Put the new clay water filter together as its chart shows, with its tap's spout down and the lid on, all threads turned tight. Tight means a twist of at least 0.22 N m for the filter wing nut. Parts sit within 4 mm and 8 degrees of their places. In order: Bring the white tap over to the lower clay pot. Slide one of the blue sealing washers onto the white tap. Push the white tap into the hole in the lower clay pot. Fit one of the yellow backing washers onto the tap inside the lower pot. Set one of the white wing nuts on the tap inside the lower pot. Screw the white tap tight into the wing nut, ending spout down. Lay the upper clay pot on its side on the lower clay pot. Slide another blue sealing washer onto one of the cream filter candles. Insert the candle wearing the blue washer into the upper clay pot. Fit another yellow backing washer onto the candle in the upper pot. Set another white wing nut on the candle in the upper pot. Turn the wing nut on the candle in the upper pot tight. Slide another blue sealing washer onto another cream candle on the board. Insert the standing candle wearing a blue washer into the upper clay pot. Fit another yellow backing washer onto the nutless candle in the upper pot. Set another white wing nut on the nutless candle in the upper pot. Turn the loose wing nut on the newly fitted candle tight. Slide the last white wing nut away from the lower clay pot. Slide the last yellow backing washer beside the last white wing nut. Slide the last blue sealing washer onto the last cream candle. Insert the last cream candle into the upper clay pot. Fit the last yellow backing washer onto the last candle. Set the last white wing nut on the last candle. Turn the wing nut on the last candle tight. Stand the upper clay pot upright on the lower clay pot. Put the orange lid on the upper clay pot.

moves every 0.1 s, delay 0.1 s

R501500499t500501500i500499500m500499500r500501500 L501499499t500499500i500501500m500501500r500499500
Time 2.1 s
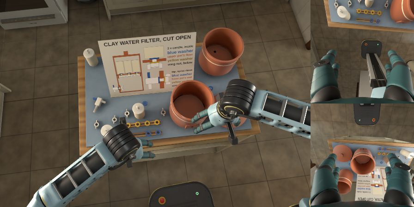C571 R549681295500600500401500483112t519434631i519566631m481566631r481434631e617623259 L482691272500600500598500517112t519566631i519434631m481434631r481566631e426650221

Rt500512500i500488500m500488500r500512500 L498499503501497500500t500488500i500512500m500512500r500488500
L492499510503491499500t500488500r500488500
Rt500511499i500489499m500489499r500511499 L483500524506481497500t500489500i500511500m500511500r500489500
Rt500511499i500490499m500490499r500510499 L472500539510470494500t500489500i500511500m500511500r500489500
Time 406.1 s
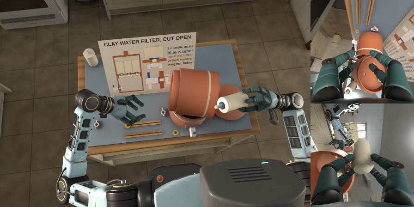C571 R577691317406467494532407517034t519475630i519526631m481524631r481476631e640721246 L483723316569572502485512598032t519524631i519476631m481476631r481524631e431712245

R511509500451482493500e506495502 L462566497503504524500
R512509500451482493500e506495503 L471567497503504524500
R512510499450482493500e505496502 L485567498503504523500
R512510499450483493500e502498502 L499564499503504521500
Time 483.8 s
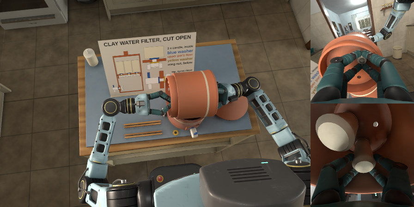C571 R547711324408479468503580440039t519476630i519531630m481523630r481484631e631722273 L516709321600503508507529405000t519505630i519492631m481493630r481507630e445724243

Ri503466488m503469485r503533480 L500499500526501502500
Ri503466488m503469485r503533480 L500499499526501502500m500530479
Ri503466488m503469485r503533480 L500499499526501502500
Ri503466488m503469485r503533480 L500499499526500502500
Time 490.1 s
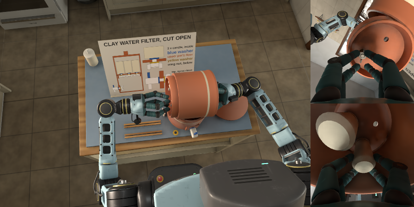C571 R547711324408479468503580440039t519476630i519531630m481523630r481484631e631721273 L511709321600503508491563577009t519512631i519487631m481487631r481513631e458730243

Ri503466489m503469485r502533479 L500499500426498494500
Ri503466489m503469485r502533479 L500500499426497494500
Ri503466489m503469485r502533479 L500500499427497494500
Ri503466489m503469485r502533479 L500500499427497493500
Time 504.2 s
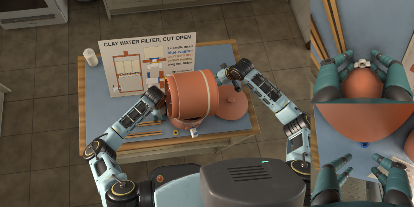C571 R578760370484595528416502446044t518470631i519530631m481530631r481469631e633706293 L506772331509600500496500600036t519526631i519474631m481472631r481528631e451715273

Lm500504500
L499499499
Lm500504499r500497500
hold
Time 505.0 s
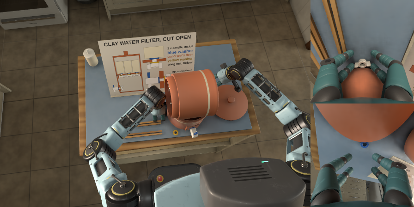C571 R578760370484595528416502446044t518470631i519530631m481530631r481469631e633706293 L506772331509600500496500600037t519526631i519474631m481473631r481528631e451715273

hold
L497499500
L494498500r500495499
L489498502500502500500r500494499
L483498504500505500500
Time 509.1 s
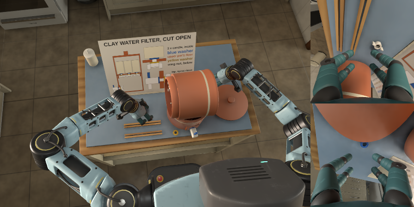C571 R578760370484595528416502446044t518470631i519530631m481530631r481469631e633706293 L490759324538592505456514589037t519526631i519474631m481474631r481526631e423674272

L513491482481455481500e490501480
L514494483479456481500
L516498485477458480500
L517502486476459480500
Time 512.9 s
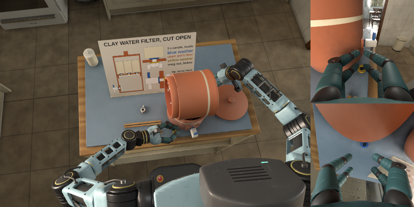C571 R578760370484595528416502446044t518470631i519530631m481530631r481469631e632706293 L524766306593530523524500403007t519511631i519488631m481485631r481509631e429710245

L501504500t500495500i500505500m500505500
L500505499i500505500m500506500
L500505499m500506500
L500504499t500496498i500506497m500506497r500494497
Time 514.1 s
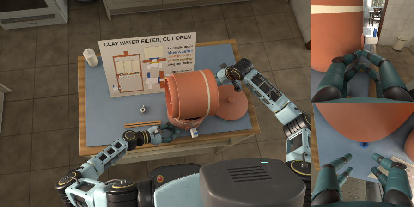C571 R578760370484595528416502446044t518470631i519530631m481530631r481469631e632706293 L524770306593530523524500403000t519505631i519493632m481492631r481505631e431712245

L500502499
hold
L500500499i500505498
Lm500504498r500496498
Lt500497499
Li500504498
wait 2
Lt500498499r500496498
L499500500
L498500501501501500500m500504498
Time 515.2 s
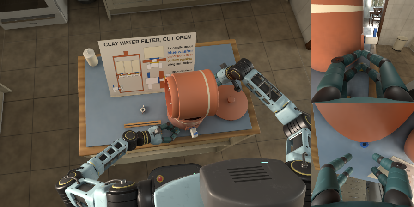C571 R578760370484595528416502446044t518470631i519530631m481530631r481469631e632706293 L524770306593530523524500403000t519506631i519493631m481492631r481505631e431712245

L495500503501503500500
L492500504500505500500r500496498
L489500506500506500500
L488500507500506500500i500504498
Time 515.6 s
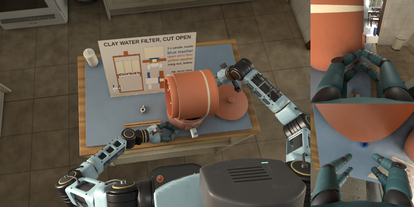C571 R578760370484595528416502446044t518470631i519530631m481530631r481469631e632706293 L523770307594529520521500402000t519506631i519493631m481492631r481505631e431712246

L488500508500507500500m500503498
L489500508500507500500
L491500507500506500500r500497498
L493500506500505500500
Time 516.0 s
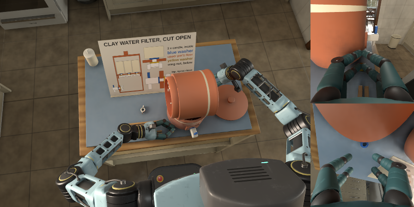C571 R578760370484595528416502446044t518470631i519530631m481530631r481469631e632706293 L519770309595529513513500401000t519506631i519493631m481492630r481505631e431711249

hold
Lm500503499
hold
hold
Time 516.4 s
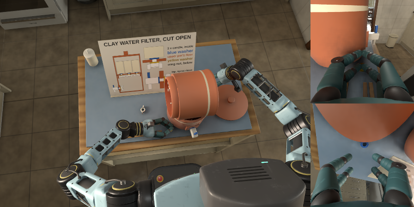C571 R578760370484595528416502446044t518470631i519530631m481530631r481469631e632706293 L517770311595529509510500400000t519506631i519493631m481492630r481505630e432711251

hold
Li500503498
hold
Lt500498499
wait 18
Lt500499499
hold
hold
hold
hold
hold
hold
Lt500498499
Li500504499
hold
hold
L498500502
L496500505500501500500
L494500509500502499500
L492500512500503499500
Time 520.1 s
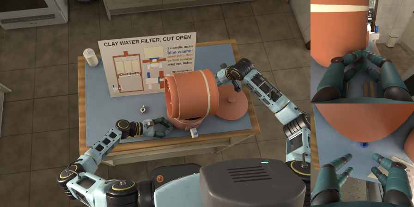C571 R578760370484595528416502446044t518470631i519530631m481530631r481469631e632706293 L517770311595529509510500400000t519506630i519493631m481492630r481505630e432711251

L492500514501502499500
L492500515501500499500
L492500515500498500500m500502499
L493500514500496500500
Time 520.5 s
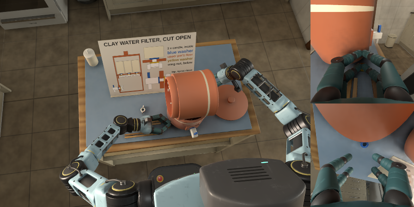C571 R578760370484595528416502446044t518470631i519530631m481530631r481469631e632706293 L514770315596528507507500400000t519506630i519493631m481492630r481505630e433712254

L494500513500492500500
L495500512500489500500
L496500510500486500500
L497500510500484500500e499505483
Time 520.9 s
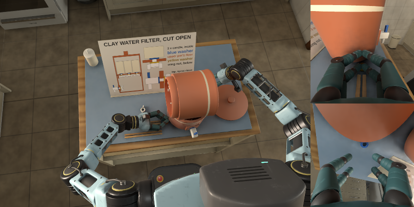C571 R578760370484595528416502446044t518470631i519530631m481530631r481469631e632706293 L512770320595528513514500401000t519506630i519493631m481492630r481505630e434713254

L497500510501483500500e501507480
L497500511500483500500e504509479
L496500512500485501500
L495500513499487503500
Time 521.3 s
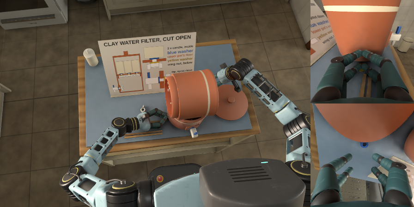C571 R578760370484595528416502446044t518470631i519530631m481530631r481469631e632706293 L511770324591528530531500405000t519506630i519493631m481492630r481505630e434714248

L494500514498491506500
L493499513497495508500
L492499512496499511500
L491499511495502513500i500503498
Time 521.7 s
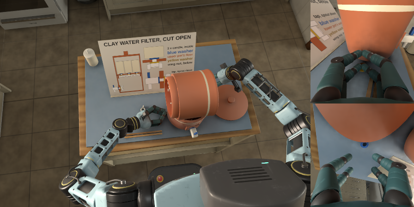C571 R578760370484595528416502446044t518470631i519530631m481530631r481469631e632706293 L510770329586533539541500409000t519506630i519493631m481492630r481505630e433714247

L491499509494504514500
L489500509494505514500
L487500507494506514500r500497499
L485500507495507514500
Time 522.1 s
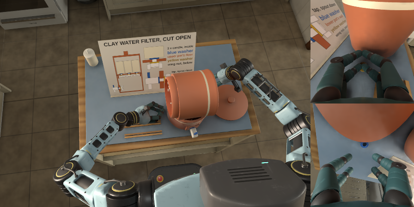C571 R578760370484595528416502446044t518470631i519530631m481530631r481469631e632706293 L507770332581547534539500408000t519506630i519493630m481493629r481505630e429707254

L484501506495507514500
L484501505495507513500
L485501504496506511500
L488501503497505509500m500501500r500497498
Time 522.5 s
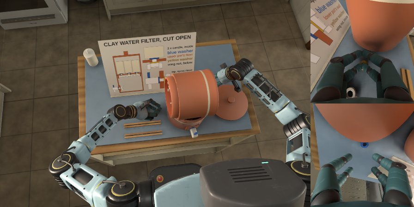C571 R578760370484595528416502446044t518470631i519530631m481530631r481469631e632706293 L502770334575560526532501405000t519506630i519493630m481493629r481506631e428701260

L492500502
L496500500499502503500
hold
hold
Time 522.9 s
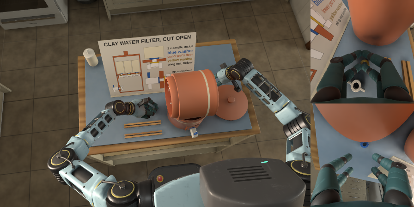C571 R578760370484595528416502446044t518470631i519530631m481530631r481469631e632706293 L499770335572567521528500404000t519506630i519493630m481492630r481505630e427699263

hold
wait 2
R500501499t500503500i500498501m500497500r500502500 L501496499
R500502499t500506500i500496501m500495500r500505500 L501492499t500502500i500500499m500499500r500501500
R499505498i500495500m500495500 L501486499t500510501i500491501m500491501r500510501
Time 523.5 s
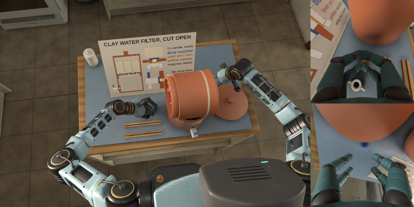C571 R578760370484595528416502446042t518471631i519529631m481529631r481470631e632706293 L498770335571567520527500404000t519506630i519493630m481492630r481505630e427699263

R499506498499501500500t500505500i500495500m500495500r500505500 L501480499t500518501i500483501m500484501r500518501
R498508498i500495500m500495500r500505500 L501477499t500517501i500484501m500485501r500518501
R498508498t500504499i500495499m500495499r500504499 L500476499t500510500
R498508498499500501500t500508497i500490497m500489497r500510497 L500480499t500503500i500496500m500496500r500505500
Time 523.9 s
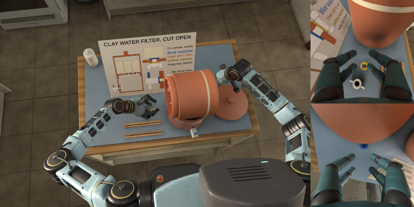C571 R578762370484595527415501447030t518477631i519523631m481523631r481476631e632707293 L499764335571567520527500404030t519524631i519478631m481478631r481522631e426697262

R499509498t501500500i500499500m500499500r500501500 L500484499r500501500e496491501
R499510498499501501500t500498501i500502501m500502501 Lt500499500
R499511498 Lm500501500
R499513498 L501498499i500501500r500499500
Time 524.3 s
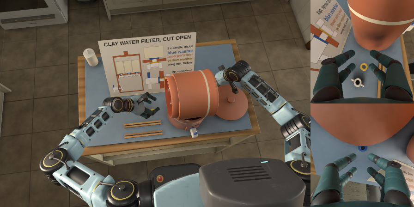C571 R577765370484595526415500447026t519479631i519521631m481520631r481479630e631708293 L499759335571567520527500404033t519525631i519476631m481475631r481525631e424694262

R500515498t500499500
R500515498 Lt500499500m500501500r500499500
R500513499 Lr500499500
R500510499
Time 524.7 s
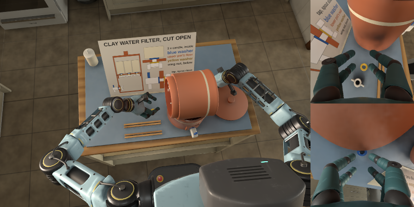C571 R577770369484595526415500448028t519478631i519522631m481522631r481478631e630709292 L499759335571567520527500404031t519524631i519476631m481476631r481524631e424693262

hold
R500503499
hold
hold
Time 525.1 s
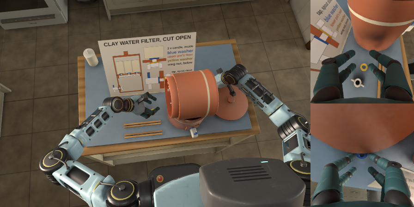C571 R577772369484595526415500448028t519478631i519522631m481522631r481478631e629710292 L499759335571567520527500404031t519523631i519476631m481477631r481523631e424693262

R501501499t500505500i500495500m500495500r500504500
hold
Rt500505500i500495500m500495500r500504500
Rt500505500i500495500m500495500r500504500
Rt500505500i500495500m500495500r500504500
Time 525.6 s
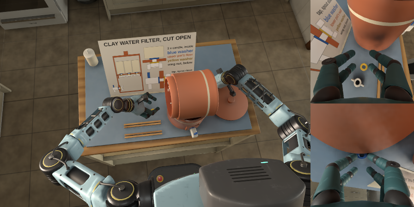C571 R577772369484595526415500448021t519482631i519519631m481517631r481481631e629710292 L499759335571567520527500404031t519523631i519476631m481477631r481523631e424694262

Rt500505500i500495500m500495500r500504500
Rt500501500i500494500m500495500r500504500
Ri500499500m500495500r500504501
R502502500t500499500m500495500r500504500
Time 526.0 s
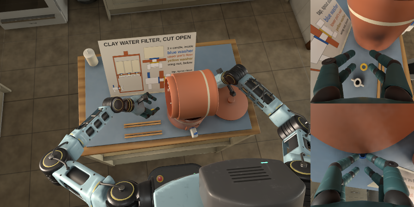C571 R576772369484595526415500448014t519486631i519516632m481512631r481486631e629710292 L499759335571567520527500404031t519523631i519476631m481477631r481523631e424694262

Ri500500499m500495500r500505500
Rm500495500r500505500
Rr500505500
Rt500501500m500499500r500503500
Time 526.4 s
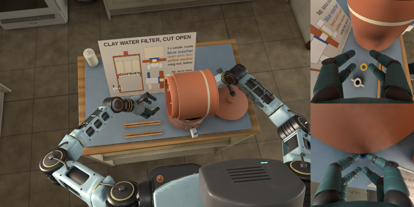C571 R577772369484595526415500448015t518486631i519517631m481506631r481491631e629710292 L499759335571567520527500404031t519523631i519476631m481477631r481523631e424694262

Rt500505498i500491497m500492496r500507496
Rt500506498m500491495r500508496
Rt500506498i500490497m500490495r500508496
Ri500492498m500490495r500509496
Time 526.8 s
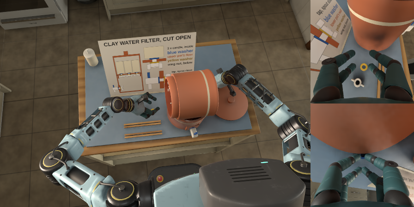C571 R577772369484595526415500448007t518490630i519513630m481505631r481493631e629710292 L499759335571567520527500404031t519523631i519476631m481477631r481523631e424694262

Rt500505499i500491497m500489495r500511495
Rt500505498i500490496m500487494r500512494
Rt500506497i500488495m500486493r500513493
Rt500507497i500487495m500485492r500514493
Rt500508496i500486494m500484491r500515492
Rt500509496i500485493m500483490r500516491
Rt500510496i500484493m500482490r500518491
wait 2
R501500499
R500498500
R500496500
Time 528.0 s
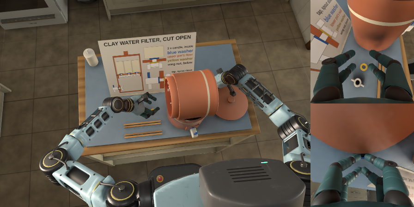C571 R577772369484595526415500448007t518490630i519513630m481504631r481493631e629710292 L499759335571567520527500404031t519523631i519476631m481477631r481523631e424694262

R499493501
R499490501t500506498i500489496m500487494r500512494
R499488502t500503499i500494498m500492496r500508497
R498486503
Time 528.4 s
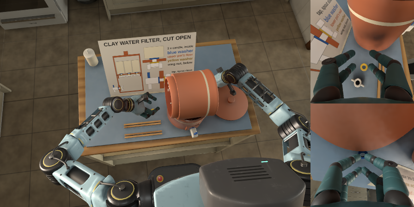C571 R576770370484595526415500448007t518490630i519513630m481504631r481493631e629709292 L499759335571567520527500404031t519523631i519476631m481477631r481523631e424693262

R498486503
Rr500508496
R499494500
hold
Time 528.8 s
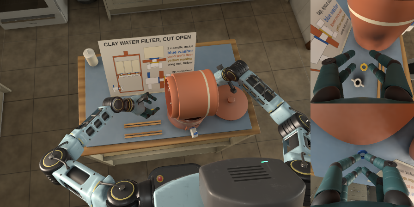C571 R576767371484595526415500448007t518490630i519513630m481504631r481493631e629708293 L499759335571567520527500404031t519523631i519476631m481477631r481523631e424693262

hold
hold
hold
R505494497500496500500 L495493501500501505500t500512500i500488500m500488500r500512500
R511487494499492499500 L488485503499502510500t500514500i500486500m500486500r500514500
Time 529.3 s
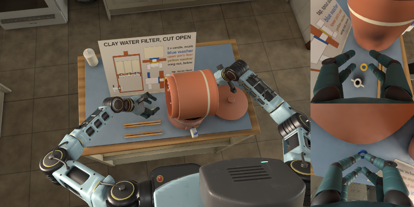C571 R576766371484595526415500448007t518490630i519513630m481504631r481492631e629708294 L499759335571567520527500404032t519524631i519476631m481476631r481524631e424693262

R522475488499484499500 L477471507497503520500
R531464483499477499500 L467459510495504529500i500494500
R539454478498471499500t500504498i500492497m500490495r500510495 L459449513494506536500
R543449476498467499500t500506498i500490496m500488494r500512495 L454444515493507541500
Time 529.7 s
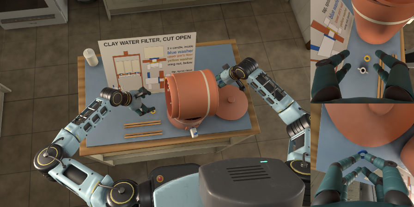C571 R582758367481595523425501434007t518490630i519513630m481504631r481492631e635705292 L491751337556581515523503403057t519537631i519463631m481464631r481536631e422688264

R545446474498465500500t500507497i500488495m500486493r500514493 L452443516492507542500
R546445474499464501500t500508496i500486494m500484491r500516492 L454445516492507540500
R546445474499464502500t500509496i500484493m500482490r500517491 L462455512493505533500
R546445474500464502500t500510495i500483492r500518490 L473466508494504525500
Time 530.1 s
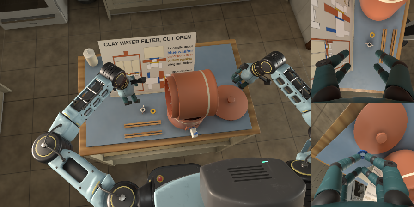C571 R597741359474596513455500411007t518490630i519512630m481504631r481493631e648695287 L475734342517598505513503401058t519537631i519463631m481463631r481537631e424678273

R544447474500465503500 L484480504
R540451476500468503500
R532461481500474503500 L497496500499501503500
R522471486500482503500
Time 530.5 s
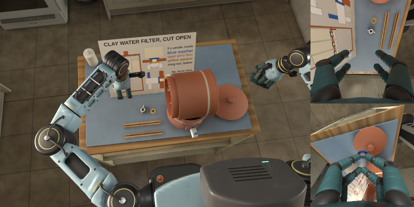C571 R610725351469595503490500401007t518490630i519512630m481504631r481493630e656686280 L470727344501600501511501401058t519537631i519463631m481463631r481537631e428674278

R513483491500489502500
hold
Rt500506497i500489495m500487493r500512494
Rt500503499i500494498m500492496r500508497
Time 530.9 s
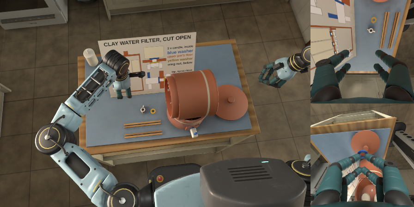C571 R615720349466594499503500400007t518490630i519512630m481504631r481493630e659682278 L470727344500600501510501401058t519537631i519463631m481463631r481537631e428673279

hold
hold
hold
hold
B499503498
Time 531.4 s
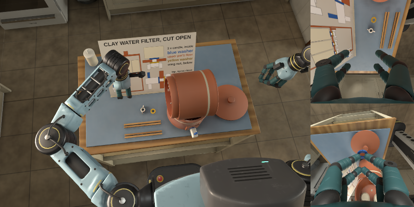C571 R615720349466594499503500400007t518489630i519512630m481504631r481492631e659682278 L470727344500600501510501401058t519537631i519463631m481463631r481537631e428673279

B497507495
B495513491
B493518487
B490524484
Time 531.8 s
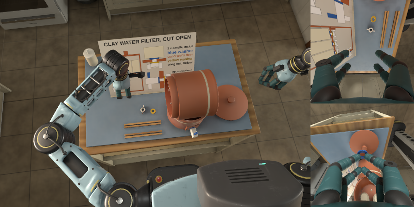C571 R614720346466594500501500400007t518489630i519512630m481504631r481492631e657682275 L469727344500600501508501400058t519537631i519463631m481463631r481537631e426673279

B488529480
B486535477
B485539473
B483544470
